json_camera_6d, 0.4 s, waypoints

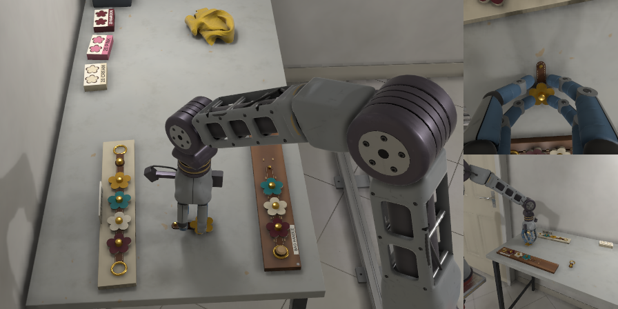R -76 125 1192, -6 69 72, 1 -72 70, 17, tips 18 -17 147, 18 17 147, -18 17 146, -18 -17 146. Base. Camera 978, 1 -69 -72
{"arm": {"position": [-0.076, 0.125, 1.192], "rotation": [-0.998, -0.046, -0.037, 0.008, -0.718, 0.696], "gripper": 0.017, "thumb": [0.018, -0.017, 0.147], "index": [0.018, 0.017, 0.147], "middle": [-0.018, 0.017, 0.146], "ring": [-0.018, -0.017, 0.146]}, "base": [0.000, 0.000, 0.000]}

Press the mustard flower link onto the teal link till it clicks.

{"arm": {"position": [-0.076, 0.130, 1.198], "rotation": [-0.998, -0.047, -0.038, 0.008, -0.719, 0.695], "gripper": 0.018, "thumb": [0.018, -0.017, 0.147], "index": [0.018, 0.017, 0.147], "middle": [-0.018, 0.018, 0.147], "ring": [-0.018, -0.017, 0.147]}, "base": [0.000, 0.000, 0.000]}
